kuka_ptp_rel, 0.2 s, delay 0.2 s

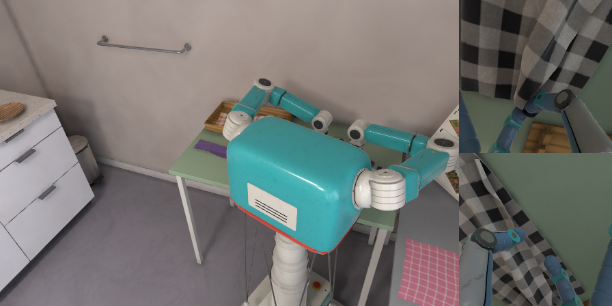R joints 79 32 -77 108 82 -86 -22, 366 -54 69, -2 0 -100, -40 92 1, 32, tips 0 -23 123, 96 0 108, 0 22 123, -96 0 108. L joints 81 41 -88 110 82 -74 163, 390 114 38, 0 0 -100, -22 -98 0, 0, tips 0 -5 113, 99 0 106, 0 -17 119, -96 0 108. Torso joints 422. Base. Camera -736 -462 1095, 55 56 -62, 66 -75 -9

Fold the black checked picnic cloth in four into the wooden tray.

R: PTP_REL {A1 0.02, A2 -0.60, A3 0.04, A4 -0.14, A5 -0.43, A6 -0.20, A7 3.10}
R: GRIP(32.3)
